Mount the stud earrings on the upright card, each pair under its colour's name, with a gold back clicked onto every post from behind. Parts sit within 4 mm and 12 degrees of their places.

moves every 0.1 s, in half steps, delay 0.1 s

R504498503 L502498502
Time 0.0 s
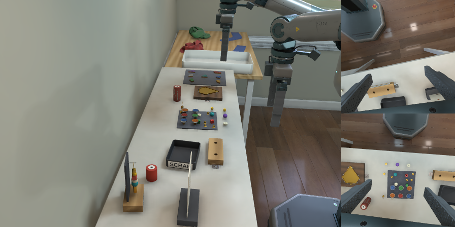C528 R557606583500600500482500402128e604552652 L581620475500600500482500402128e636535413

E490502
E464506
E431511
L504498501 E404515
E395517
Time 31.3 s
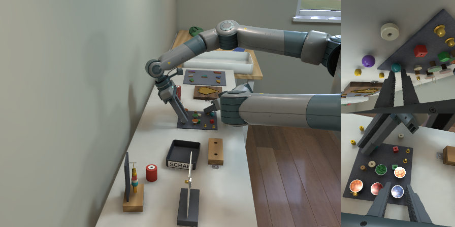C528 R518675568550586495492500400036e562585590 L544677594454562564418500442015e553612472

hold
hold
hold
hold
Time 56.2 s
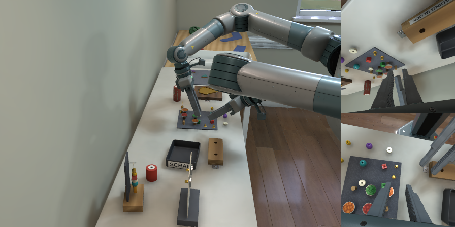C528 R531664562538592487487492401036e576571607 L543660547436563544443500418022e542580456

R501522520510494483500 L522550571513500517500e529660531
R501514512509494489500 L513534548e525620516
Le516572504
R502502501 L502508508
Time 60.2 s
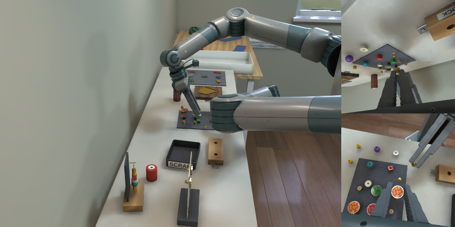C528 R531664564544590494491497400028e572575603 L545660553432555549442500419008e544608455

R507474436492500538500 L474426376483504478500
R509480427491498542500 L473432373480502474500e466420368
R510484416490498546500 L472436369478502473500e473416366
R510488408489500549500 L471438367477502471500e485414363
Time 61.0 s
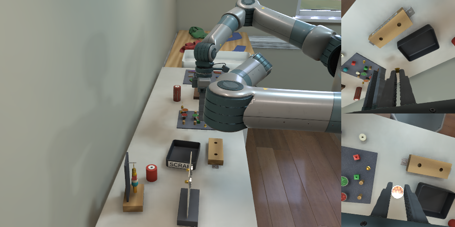C528 R532659538496599485496485401028e584566613 L535639512454582534440500420008e534582413

R503500362491504550500 L450462364472490460500
R501500354491506550500 L442476367474486459500
R500498351491508548500 L433492371474484459500
R498496349492510546500 L427512377475480461500
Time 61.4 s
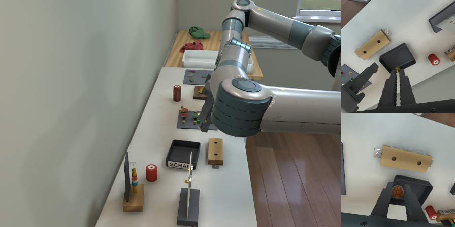C528 R533660517469593482499480402028e577566607 L527634491472594519444500417008e537573395

R496496350492512546500 L422528383477480461500
R494496350493512543500e399562345 L421544389477478461500
R492496353495514543500 L424554390479476460500
R492494353497514540500 L433562392481476460500e497536497
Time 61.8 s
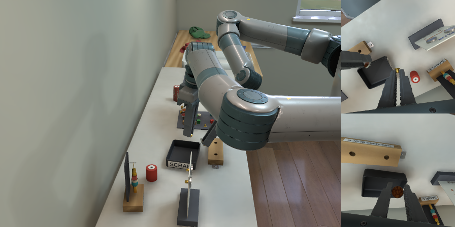C528 R531660493446582481498477403028e561575587 L514638472494600504454501411008e539575387

R493494355496516538500 L443566391481476462500e496538501
R493496355498516538500 L457572391483476461500e498544499
R493498357499516535500 L472574392485474461500e496552501
R490498358503514532500e484530291 L486574396487474460500e498552499
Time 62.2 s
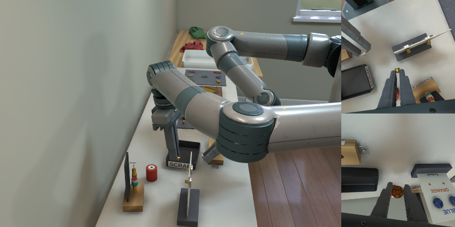C528 R530660469428568486495475403028e548584556 L504650454517598495467501406008e538581386

R486500359502514531500e500514297 L497570401487474460500
R482502360504514528500 L506564411490474463500
R479502363503514524500 L512554422490476465500
R480504381501510518500 L514544440494482472500
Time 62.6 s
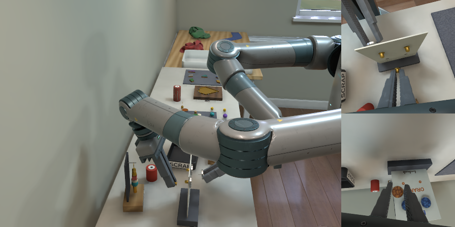C528 R527660446417555494491475403028e547588522 L503661438540591493482501402008e539590385

R483504409498504515500 L514530459496488478500
R489502445 L511516478497492488500
R495500474
R498498492
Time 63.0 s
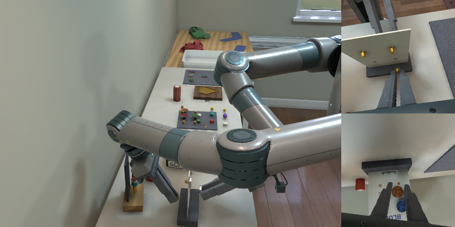C528 R524661431413548497490474404028e551592503 L505667431551586495489500401008e539595385

L502498501500500500500
hold
hold
hold
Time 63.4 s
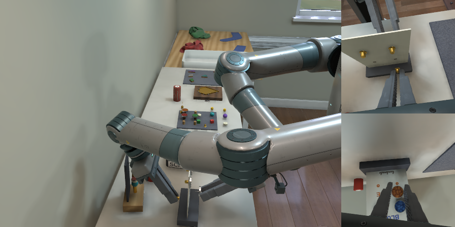C528 R524661430413548496490474404028e552592502 L505667431551586495490500401008e539596385

hold
R502498506 L503498503
R502498508 L504498507
hold
hold
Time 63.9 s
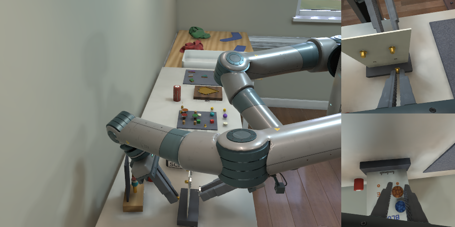C528 R524661430413548496490474404028e551592502 L505667431551586495490500401008e539596385

hold
hold
R498510499 L504496501
R493522496 L506496500
R488532495 L508496500
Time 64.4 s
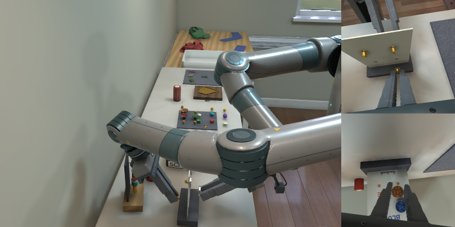C528 R523661430413548496490474404028e551592503 L505667432551586495490500401008e539596385

R488530495 L511498501
R491524496 L511498501
R493514498 L513498501
R494506500 L513496501
